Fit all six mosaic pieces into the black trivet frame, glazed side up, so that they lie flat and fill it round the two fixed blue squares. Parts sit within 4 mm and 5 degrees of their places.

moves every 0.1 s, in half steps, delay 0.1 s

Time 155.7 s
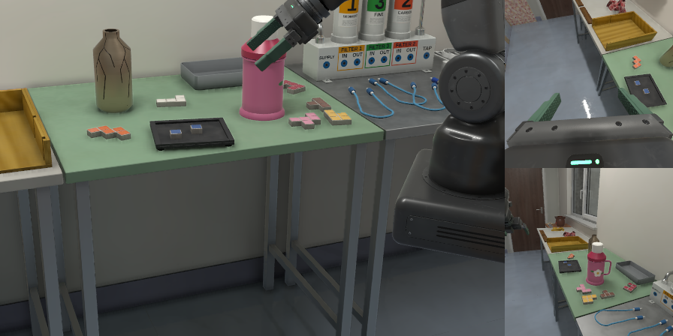C523 R496597612427568494486494599110e580484572

hold
R501504498
R501512498e500514500
R500526500e501528498
R500536500e500538500
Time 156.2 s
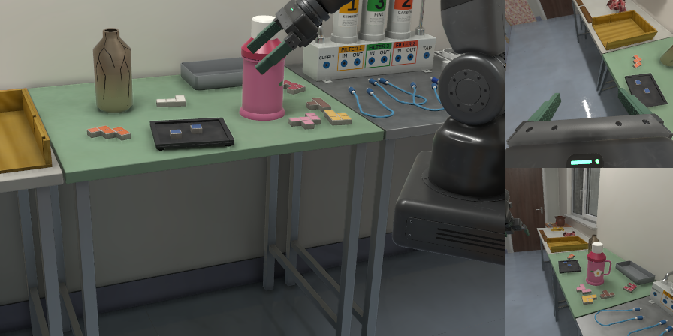C523 R496600612427568494486494599110e580487572

R500546500e496540505
R501548498e493542505
R501544498e497540503
R501538498e500540500
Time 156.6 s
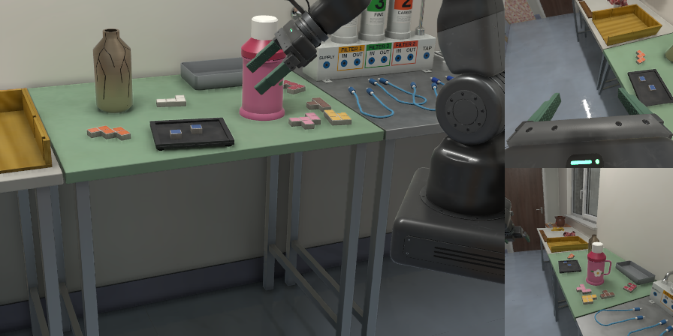C523 R496609612427568494486494599110e579494573

R500538500e500540500
R500538500e500540500
R500538500e500540500
R501538498e501540498
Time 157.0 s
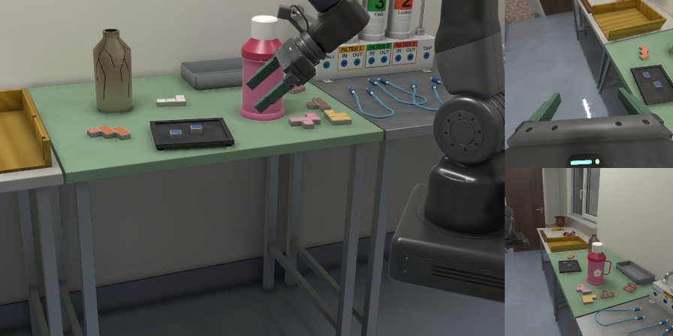C523 R496618612427568494486494599110e579503573

R501540498e500540500
R501538498e501540498
R500538500e501540498
R498540499e500540500
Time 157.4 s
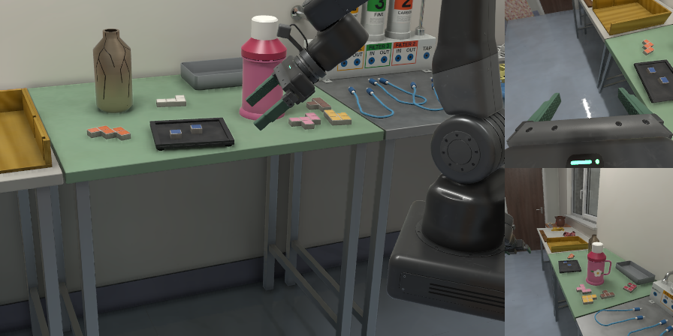C523 R496628612427568494486494599110e579514573

R498536499e503540497
R501526498e510538490
R501512498e509522492
R501502498
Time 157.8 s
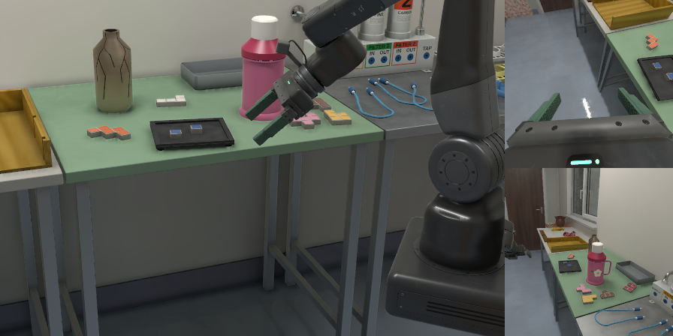C523 R496634612427568494486494599110e580521572

hold
hold
hold
hold
B501496500
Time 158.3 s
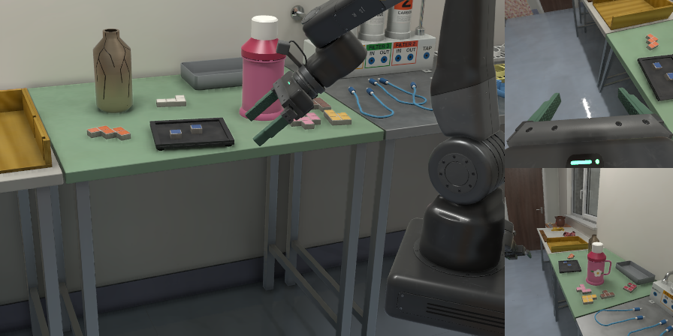C523 R496634612427568494486494599110e580521571

B504487500
B509474500
B513461500
B516452501
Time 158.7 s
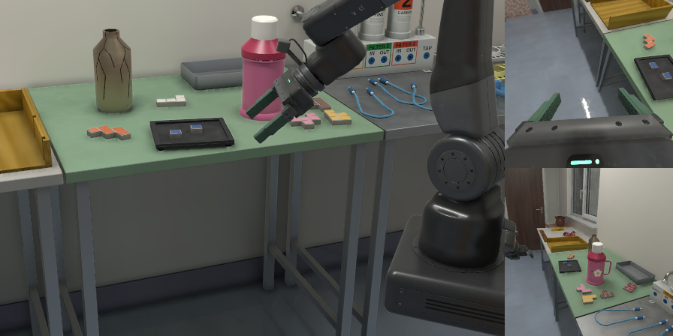C523 R496634619427568494486494599110e580521583

B518446501
B519443500
B518444500
B517448500
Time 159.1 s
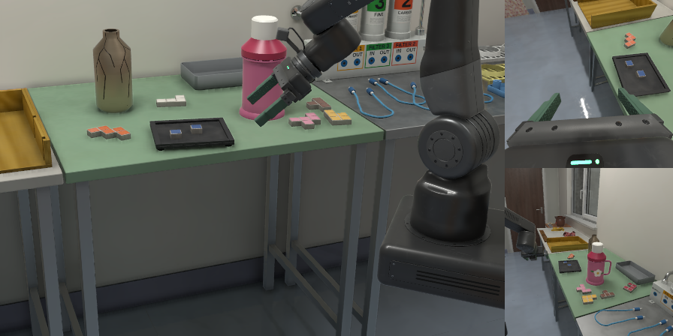C523 R497634642427568494486494599110e581521602

B515455500
B512464500
B508475501
B504488501
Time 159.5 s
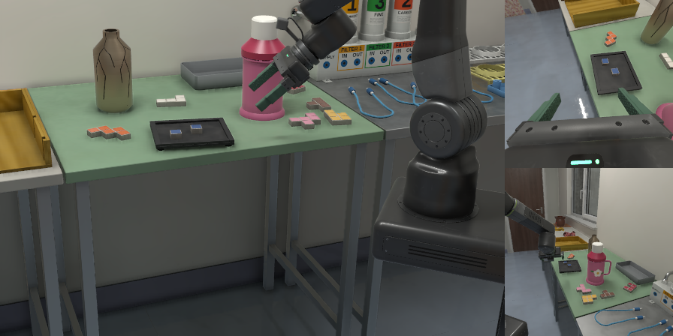C523 R497634664427568493486494599110e581521624

hold
hold
hold
hold
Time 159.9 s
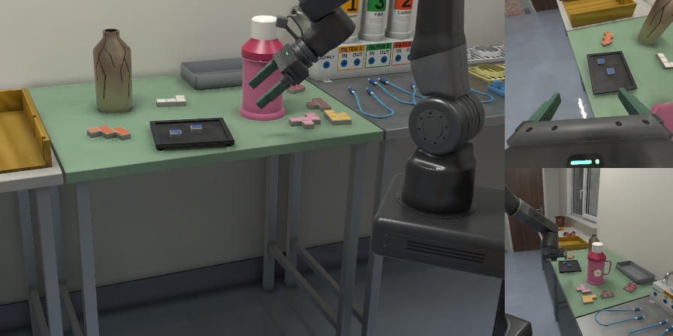C523 R497634666427568493485494599110e581521627

hold
hold
R504500501504498498460
R512500505508494496460
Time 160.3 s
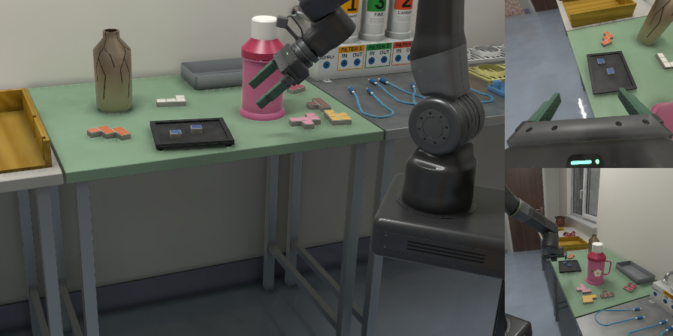C523 R497634667427568494485494599110e581521627

R530502514520486491460
R548504524536478485500
R566504534546468479500
R576504540553460471475
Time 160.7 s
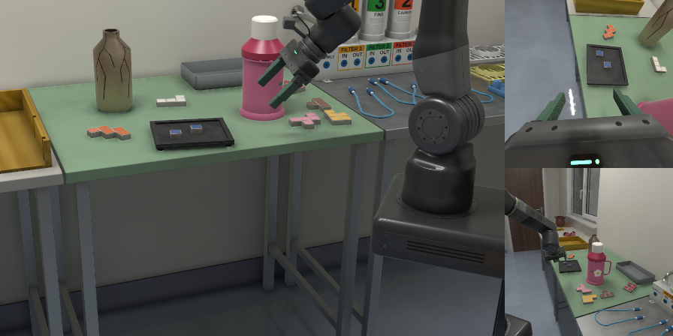C523 R508635672436577500467472590070e586521623

R581506544555456468500
R581506544554454467500
R582508545549452463500
R582508545546450460500
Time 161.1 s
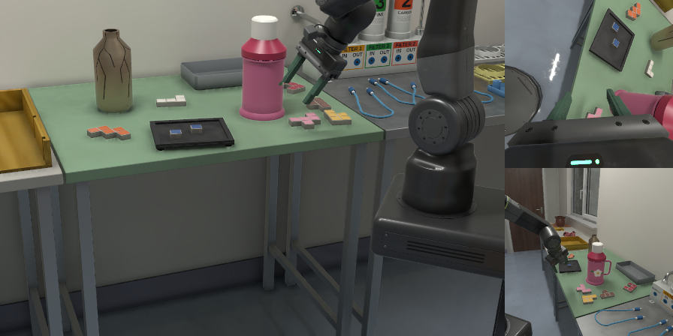C523 R523636680452587512435455561066e590520620

R582506545544448459500
R582506545541446456500
R582508542537448455500
R579506542533450454500
